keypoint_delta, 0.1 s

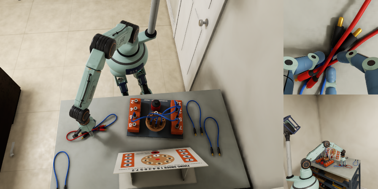R -312 1185 421, 0 100 0, -46 -1 89, 24, tips 0 -20 146, 17 10 146, -17 10 147. Base. Camera 1213, 0 87 49, 100 0 0

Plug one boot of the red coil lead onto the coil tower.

R500503500498500504502500496t500500500i500499500m500500500 B500500500
